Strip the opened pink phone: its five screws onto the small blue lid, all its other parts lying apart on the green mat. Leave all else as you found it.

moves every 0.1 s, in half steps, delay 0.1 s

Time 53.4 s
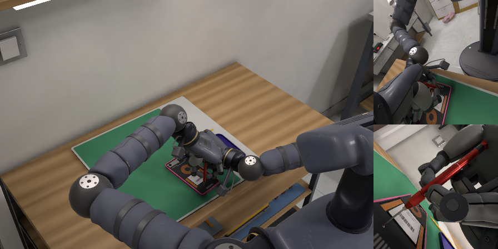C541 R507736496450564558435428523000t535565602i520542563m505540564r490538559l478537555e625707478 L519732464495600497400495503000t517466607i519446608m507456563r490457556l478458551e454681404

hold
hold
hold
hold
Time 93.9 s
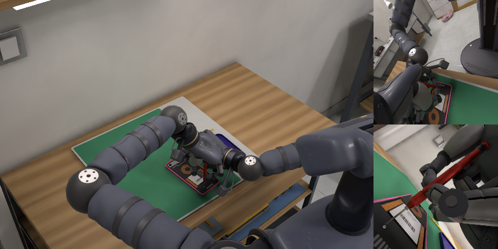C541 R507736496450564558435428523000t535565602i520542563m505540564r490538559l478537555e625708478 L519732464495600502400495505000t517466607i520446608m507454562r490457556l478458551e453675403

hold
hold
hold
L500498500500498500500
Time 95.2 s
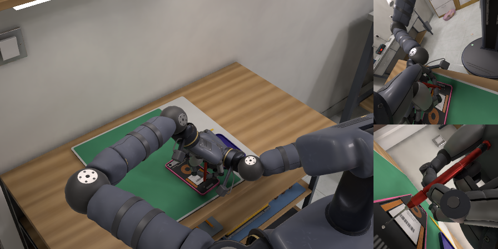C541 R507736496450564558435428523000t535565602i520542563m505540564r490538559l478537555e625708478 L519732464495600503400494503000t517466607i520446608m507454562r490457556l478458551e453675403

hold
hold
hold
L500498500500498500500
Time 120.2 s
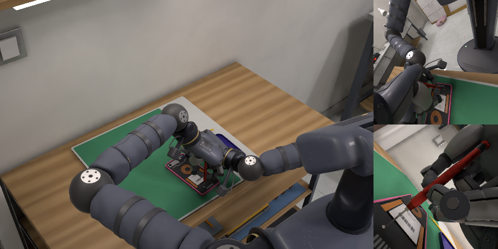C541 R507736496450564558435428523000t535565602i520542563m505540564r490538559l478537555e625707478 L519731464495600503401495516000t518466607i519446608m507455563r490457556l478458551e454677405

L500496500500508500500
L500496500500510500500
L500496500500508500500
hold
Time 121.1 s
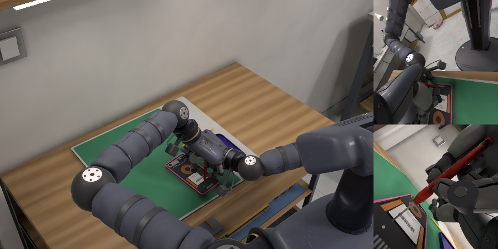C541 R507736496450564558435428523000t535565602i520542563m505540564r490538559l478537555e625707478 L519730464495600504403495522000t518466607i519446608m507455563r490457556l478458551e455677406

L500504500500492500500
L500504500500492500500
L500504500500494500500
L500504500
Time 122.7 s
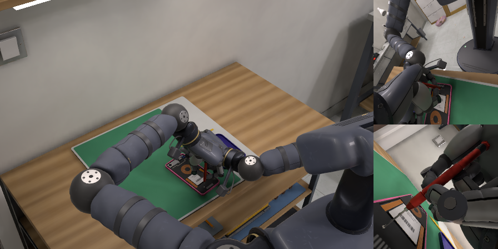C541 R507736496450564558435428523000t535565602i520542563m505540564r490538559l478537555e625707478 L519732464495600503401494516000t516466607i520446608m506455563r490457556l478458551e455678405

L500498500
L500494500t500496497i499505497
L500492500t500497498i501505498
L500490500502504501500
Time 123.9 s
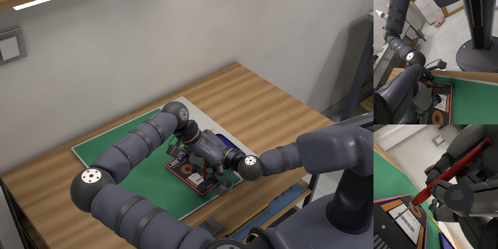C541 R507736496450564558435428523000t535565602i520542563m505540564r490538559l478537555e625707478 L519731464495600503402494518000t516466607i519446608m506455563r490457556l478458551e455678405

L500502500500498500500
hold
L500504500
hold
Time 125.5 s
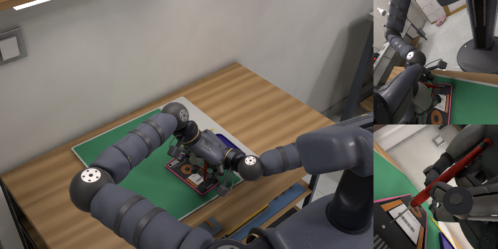C541 R507736496450564558435428523000t535565602i520542563m505540564r490538559l478537555e625707478 L519731464494600503401494516000t516466607i519446608m506455563r490457556l478458551e455677405

L501496498500510500500
L501496498500508500500t501497497
hold
hold
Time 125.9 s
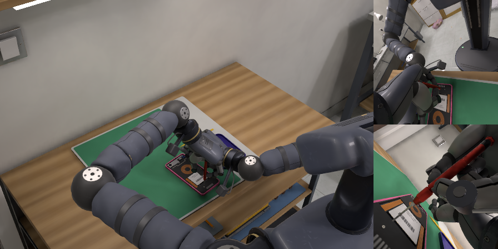C541 R507736496450564558435428523000t535565602i520542563m505540564r490538559l478537555e625707478 L519730464495600504403494522000t517466607i519446608m506455563r490457556l478458551e455677406

hold
hold
hold
L500500500499498502500
L500502500497494500500
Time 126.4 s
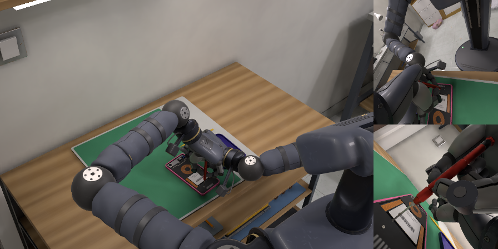C541 R507736496450564558435428523000t535565602i520542563m505540564r490538559l478537555e625707478 L519730464495600504403494522000t517466606i519446608m506455563r490457556l478458551e455677406

L500504500498492499500
L500504500500490500500
L500504500
L498504499500498500500
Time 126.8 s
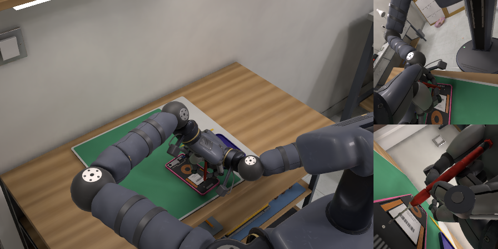C541 R507736496450564558435428523000t535565602i520542563m505540564r490538559l478537555e625707478 L519731464495600502402494517000t517466606i519446608m506455563r490457556l478458551e455677405

hold
L500502500
L501502498
L501504498
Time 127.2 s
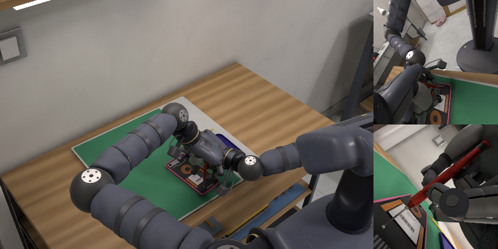C541 R507736496450564558435428523000t535565602i520542563m505540564r490538559l478537555e625707478 L519732464495600502401494516000t517466606i519446608m506455563r490457556l478458551e455678405

L500502500
hold
hold
hold
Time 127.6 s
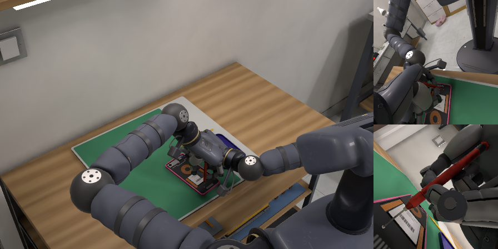C541 R507736496450564558435428523000t535565602i520542563m505540564r490538559l478537555e625707478 L519732464495600502401494516000t517466606i519446608m506455563r490457556l478458551e455678405

L500498500
L500496500
L500494500
L500492500
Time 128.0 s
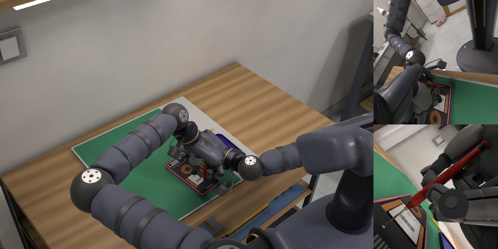C541 R507736496450564558435428523000t535565602i520542563m505540564r490538559l478537555e625707478 L519732464495600502401494516000t517466606i519446608m506455563r490457556l478458551e455678405

L500492500500498500500
L500494500
L500494500
hold
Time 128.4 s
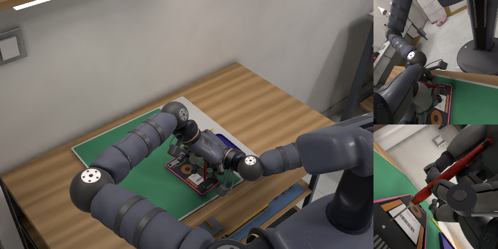C541 R507736496450564558435428523000t535565602i520542563m505540564r490538559l478537555e625707478 L519730464495600502401494515000t517466606i519446608m506455563r490457556l478458551e455677405

hold
hold
L500498500500496500500
L502498501500492500500
L502502501500490500500
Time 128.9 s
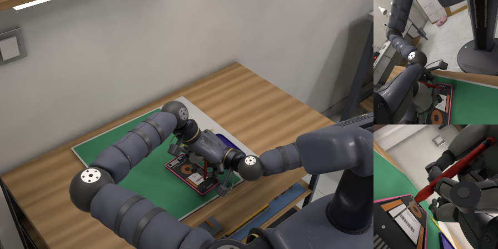C541 R507736496450564558435428523000t535565602i520542563m505540564r490538559l478537555e625707478 L519730464495600502401494514000t517466606i519446608m506455563r490457556l478458551e454677405

L500504500500492500500
L501504498500494500500
L501504498e500496500
L500504500e502492501
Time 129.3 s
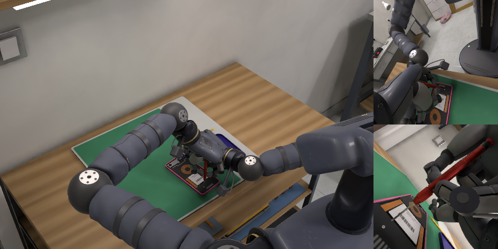C541 R507736496450564558435428523000t535565602i520542563m505540564r490538559l478537555e625707478 L519730464494600501400494508000t517466606i519446608m506455563r490457556l478458551e454677404

L500502500e500496500
hold
L500500500
hold
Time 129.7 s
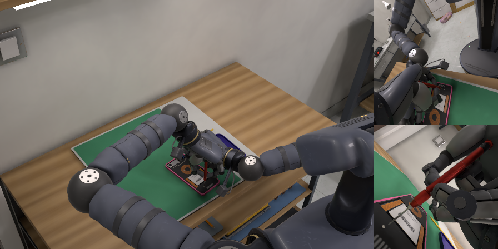C541 R507736496450564558435428523000t535565602i520542563m505540564r490538559l478537555e625707478 L519731464494600502400494507000t517466606i519446608m506455563r490457556l478458551e454676404

hold
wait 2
L498502499500498500500
L498504499500496500500
L498502499500496500500
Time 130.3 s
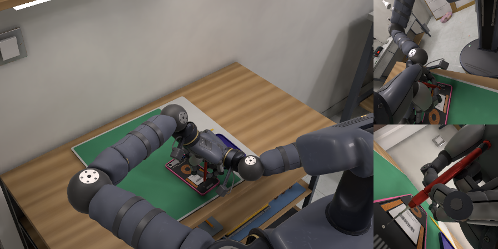C541 R507736496450564558435428523000t535565602i520542563m505540564r490538559l478537555e625707478 L519731464494600502400494507000t517466606i519446608m506455563r490457556l478458551e454676404

L500502500500496500500
hold
hold
hold
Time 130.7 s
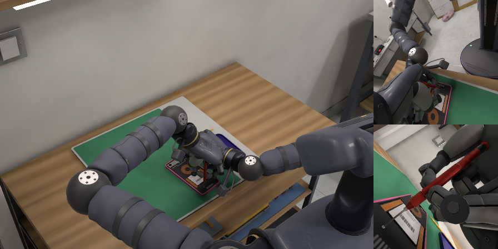C541 R507736496450564558435428523000t535565602i520542563m505540564r490538559l478537555e625707478 L519732464494600501400494504000t517466606i519446608m506455563r490457556l478458551e453677403

hold
L500500500500498500500
hold
L500500500500498500500
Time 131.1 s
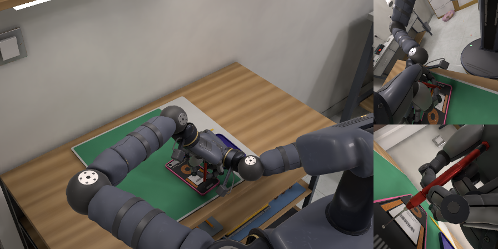C541 R507736496450564558435428523000t535565602i520542563m505540564r490538559l478537555e625707478 L519732464494600501400494504000t517466606i519446608m506455563r490457556l478458551e453677403

hold
hold
L501502498
L501502498500498500500
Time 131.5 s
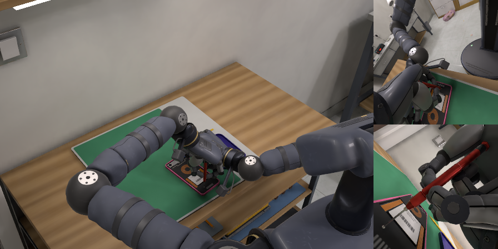C541 R507736496450564558435428523000t535565602i520542563m505540564r490538559l478537555e625707478 L519732464494600501400494503000t517466606i519446608m506455563r490457556l478458551e453677403

L500504500500492500500
L500504500500484500500t500497498i501506497
L500504500500480500500t500496498
L500504500500480500500t500495497i502507496m500500499
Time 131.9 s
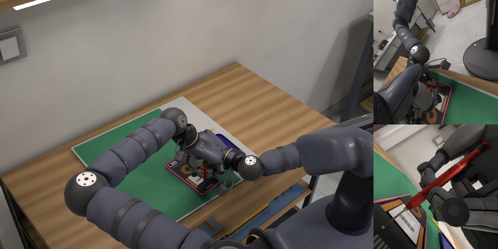C541 R507736496450564558435428523000t535565602i520542563m505540564r490538559l478537555e625707478 L519732464494600501400494495000t517466606i519446608m506455563r490457556l478458551e453676402

L498504499500478500500
L498504499500474500500
L499504502500460500500i500506497e490486481
L499504502500446500500
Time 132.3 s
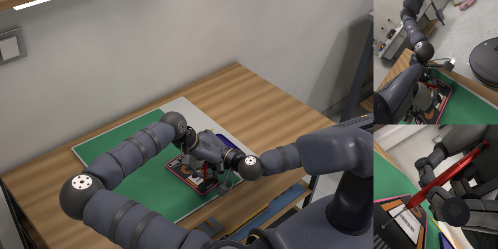C541 R507736496450564558435428523000t535565602i520542563m505540564r490538559l478537555e625707478 L519732464494600500403494476000t517466606i521446608m506455563r490457556l478458551e451676399

L497504500500436500500
L497504500500430500500e492466478
L497504500500428500500
L497504500500428500500
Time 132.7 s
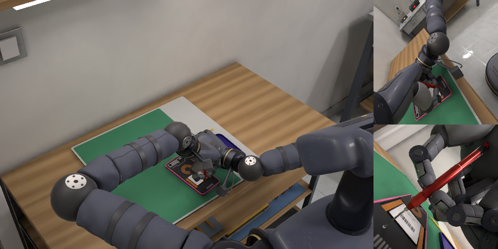C541 R507736496450564558435428523000t535565602i520542563m505540564r490538559l478537555e625707478 L518732464495600497426494433000t517466606i520446608m506455562r490457556l478458551e449670394

L497504500500426500500
L498504499500426500500
L498504499500426500500
L498504499500426500500e517494530
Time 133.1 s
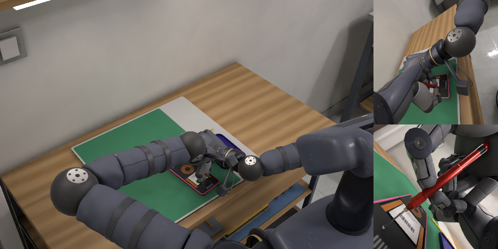C541 R507736496450564558435428523000t535565602i520542563m505540564r490538559l478537555e625707478 L518732464497600494471494404000t517466606i520446608m506455562r490457556l478458551e449665394

L498504499500426500500
L498504499500426500500
L498504499500426500500e534494549
L500504497499428502500
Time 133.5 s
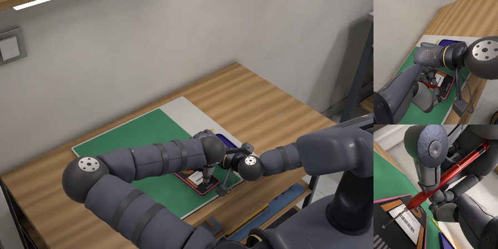C541 R507736496450564558435428523000t535565602i520542563m505540564r490538559l478537555e625707478 L517732464501600494525494403000t517466606i520446608m506455562r490457556l478458551e453665401

L500504497499428502500
L500504497499426502500
L500504497499426502500e544504550
L501504498499426502500
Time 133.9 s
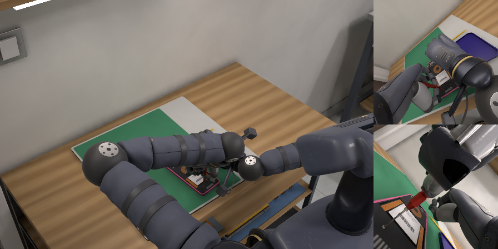C541 R507736496450564558435428523000t535565602i520542563m505540564r490538559l478537555e625707478 L517732463504600495572494431000t517466606i520446608m506455562r490457556l478458551e462664412

L503504497499426502500e546492541
L503504497500428500500e552466535
L501504498500436500500e551454526
L501504498499446502500e543460520
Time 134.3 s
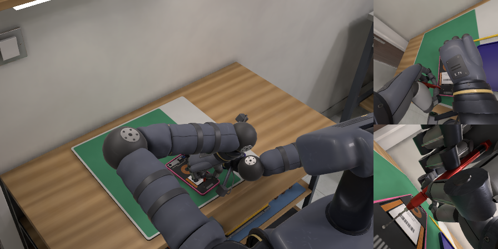C541 R507736496450564558435428523000t535565602i520542563m505540564r490538559l478537555e625707478 L518732463506600498597494477000t517466606i520446608m506455562r490457556l478458551e471661420

L501504498499460502500
L500504500500472500500
L500504500
L500504500500496500500
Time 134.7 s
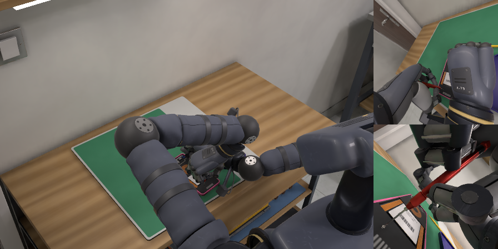C541 R507736496450564558435428523000t535565602i520542563m505540564r490538559l478537555e625707478 L518732462506600499600494504000t517466606i520446608m506455562r490457556l478458551e477657423

Lt501495497i500507496
hold
hold
hold
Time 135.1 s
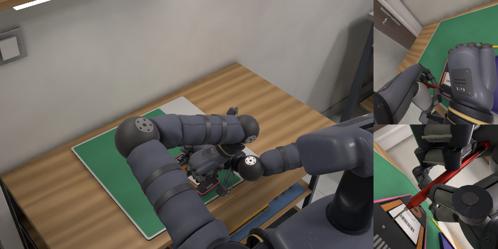C541 R507736496450564558435428523000t535565602i520542563m505540564r490538559l478537555e625707478 L518732463506600500600494504000t517466606i519446608m506455562r490457556l478458551e477657423

hold
hold
L500500500e506488499
L500496500498502499500e510476498
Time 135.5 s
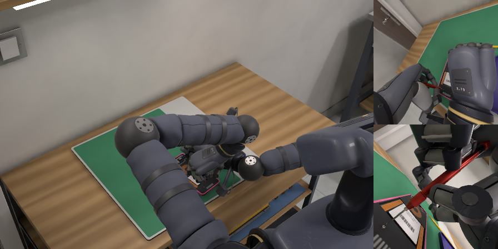C541 R507736496450564558435428523000t535565602i520542563m505540564r490538559l478537555e625707478 L518732462506600500600494504000t518466606i519446608m506455562r490457556l478458551e477657423

L502494501500516500500e508468494
L500494503500534500500
L499496502500558500500
L499498502500578500500
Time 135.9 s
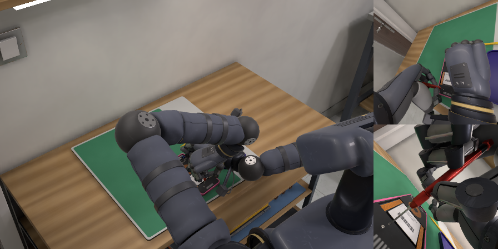C541 R507736496449564558435428523000t535565602i520542563m505540564r490538559l478537555e625707478 L518731463506600498599494486000t518466606i519446608m506455562r490457556l478458551e478652422

L499498502500594500500
L500498503500602500500
L502498504500606500500
L502498504500608500500e437506432
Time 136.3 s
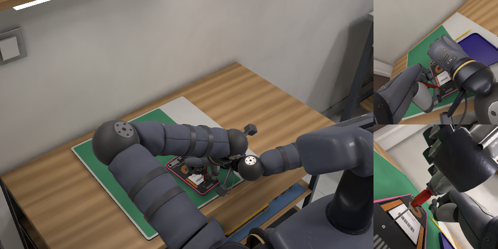C541 R507736496449564558435428523000t535565602i520542563m505540564r490538559l478537555e625707478 L518731463503600494565494424000t518466606i519446608m506455562r490457556l478458551e468651413

L502500501501610498500
L502498501501606498500e448514434
L502500501501594498500
L502500501501582498500
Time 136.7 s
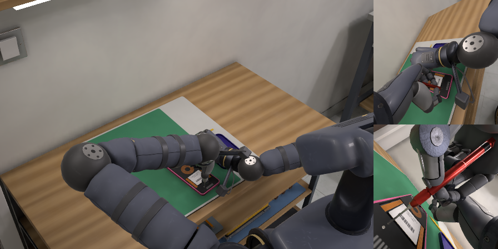C541 R506736496450564558435428523000t535565602i520542563m505540564r490538559l478537555e625707478 L518731464498600494491494401000t518466606i519446608m506455562r490457556l478458551e455653399

L502500501498576499500
L502500501500572500500
L503500503501568498500
L502500501501568498500e485564503
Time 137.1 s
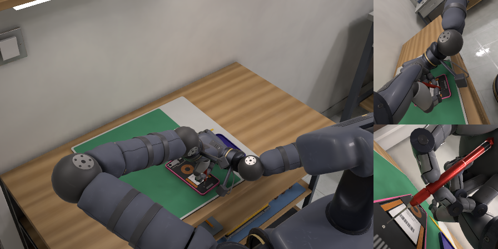C541 R507736496450564558435428523000t535565602i520542563m505540564r490538559l478537555e625707478 L518731464495600496439494421000t518466606i519446608m506455562r490457556l478458551e452655394

L503498500500576500500e485594511
L501500498500584500500e498594524
L501500498500584500500
L503500497500582500500
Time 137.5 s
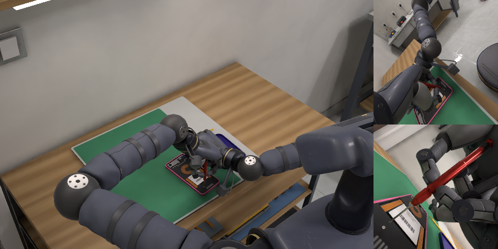C541 R506736496450564558435428523000t535565602i520542563m505540564r490538559l478537555e625707478 L519731464494600499406494467000t518466606i519446608m506455562r490457556l478458551e449672396

L504500498500570500500
L501500498500552500500
L501502498502530501500
L500502500502508501500
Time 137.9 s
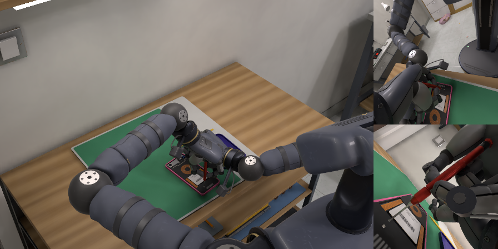C541 R507736496450564558435428523000t535565602i520542563m505540564r490538559l478537555e625707478 L519731464495600502401494512000t518466606i519446608m506455562r490457556l478458551e454678404

L500504500500496500500
L498504499500494500500
L500502500500496500500
L500502500500496500500
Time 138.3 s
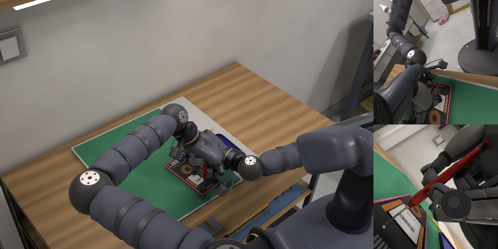C541 R507736496450564558435428523000t535565602i520542563m505540564r490538559l478537555e625707478 L519731464494600502401494511000t518466606i519446608m506455562r490457556l478458551e454678404

hold
hold
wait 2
L500500500500498500500
L500500500500496500500
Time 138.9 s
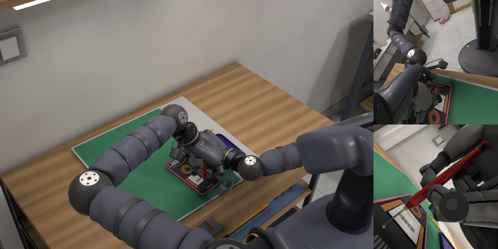C541 R507736496450564558435428523000t535565602i520542563m505540564r490538559l478537555e625707478 L519732464494600502401494510000t518466606i519446608m506455562r490457556l478458551e454678404

hold
hold
hold
L502498501500498500500
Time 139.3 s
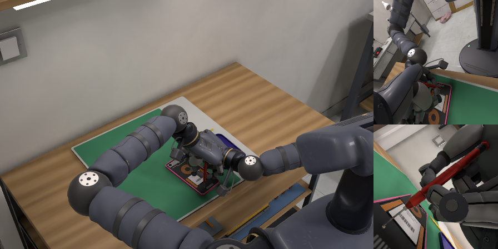C541 R507736496450564558435428523000t535565602i520542563m505540564r490538559l478537555e625707478 L519732464494600502400494508000t518466606i519446608m506455562r490457556l478458551e454678404

hold
L502498501500498500500
hold
L500500500
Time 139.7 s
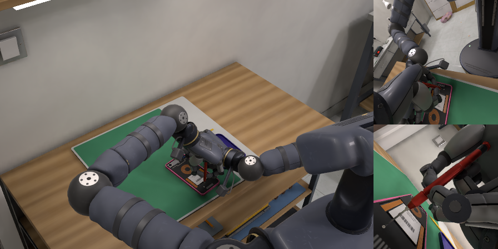C541 R507736496450564558435428523000t535565602i520542563m505540564r490538559l478537555e625707478 L519732464494600501400494507000t518466606i519446608m506455562r490457556l478458551e454678404

hold
hold
L500500500500498500500
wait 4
L498500499500498500500
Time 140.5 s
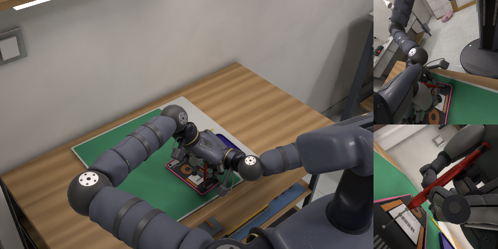C541 R507736496450564558435428523000t535565602i520542563m505540564r490538559l478537555e625707478 L519732464494600501400494506000t518466606i519446608m506455562r490457556l478458551e454678404

L498500499500496500500
hold
hold
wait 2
L501498498500498500500
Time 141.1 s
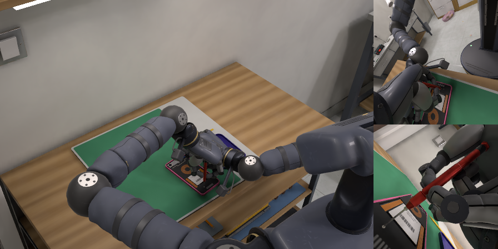C541 R507736496450564558435428523000t535565602i520542563m505540564r490538559l478537555e625707478 L519732464494600501400494504000t518466606i519446608m506455562r490457556l478458551e453678403

hold
hold
hold
L500498500500498500500
hold
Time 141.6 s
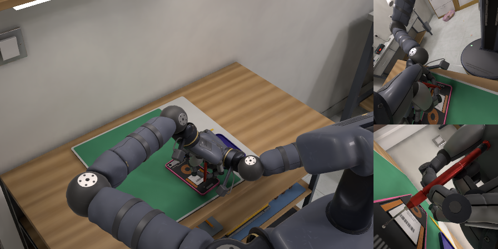C541 R507736496450564558435428523000t535565602i520542563m505540564r490538559l478537555e625707478 L519732464494600501400494503000t518466606i519446608m506455562r490457556l478458551e453678403

L500498500500498500500
Lt499496498
hold
hold
